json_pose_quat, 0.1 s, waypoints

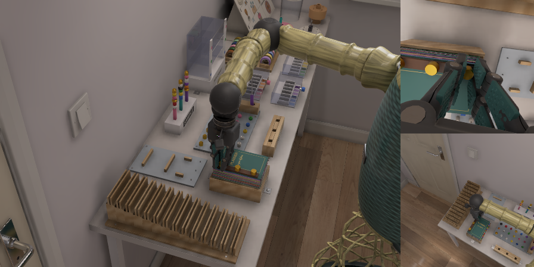R 596 23 120, 0 0 -100, 97 -26 0, 13. Base. Camera 425 1061 1091, 17 -75 -64, -97 -23 1
{"arm": {"position": [0.596, 0.023, 0.120], "rotation": [0.000, -0.794, -0.608, -0.001], "gripper": 0.013}, "base": [0.000, 0.000, 0.000]}

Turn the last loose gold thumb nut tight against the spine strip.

{"arm": {"position": [0.596, 0.023, 0.118], "rotation": [0.003, -0.867, -0.499, 0.001], "gripper": 0.000}, "base": [0.001, 0.000, 0.000]}
